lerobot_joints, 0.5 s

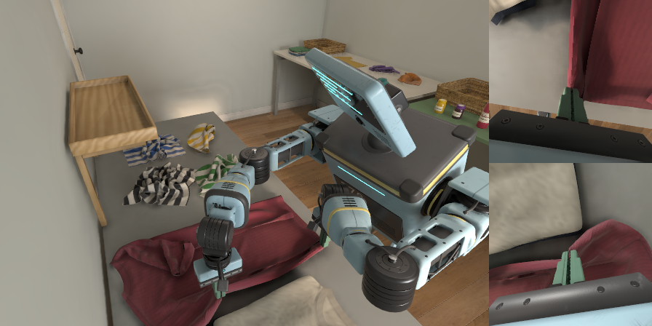R joints 120 0 -86 44 88 -88 -38, 654 -16 896, 4 6 -100, 99 -13 3, 3. L joints 121 6 -99 130 85 -82 116, 258 -14 842, -1 -1 -100, -14 -99 1, 2. Torso joints 361. Base. Camera 845 396 1611, -45 -70 -56, -84 54 0
{"right_j1.pos": 119.9, "right_j2.pos": 0.1, "right_j3.pos": -86.0, "right_j4.pos": 44.4, "right_j5.pos": 87.9, "right_j6.pos": -88.5, "right_j7.pos": -38.3, "right_grip.pos": 3, "left_j1.pos": 121.4, "left_j2.pos": 5.5, "left_j3.pos": -99.0, "left_j4.pos": 129.6, "left_j5.pos": 85.3, "left_j6.pos": -81.9, "left_j7.pos": 116.3, "left_grip.pos": 2, "t1.pos": 361.2, "forward.pos": 0.0, "left.pos": 0.0, "turn_left.pos": 0.0}

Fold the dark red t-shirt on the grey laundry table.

{"right_j1.pos": 122.4, "right_j2.pos": 8.4, "right_j3.pos": -83.9, "right_j4.pos": 54.6, "right_j5.pos": 88.8, "right_j6.pos": -92.6, "right_j7.pos": -36.2, "right_grip.pos": 0, "left_j1.pos": 122.0, "left_j2.pos": 2.7, "left_j3.pos": -97.2, "left_j4.pos": 127.2, "left_j5.pos": 87.3, "left_j6.pos": -82.7, "left_j7.pos": 116.5, "left_grip.pos": 2, "t1.pos": 361.1, "forward.pos": 0.0, "left.pos": -0.2, "turn_left.pos": 0.0}
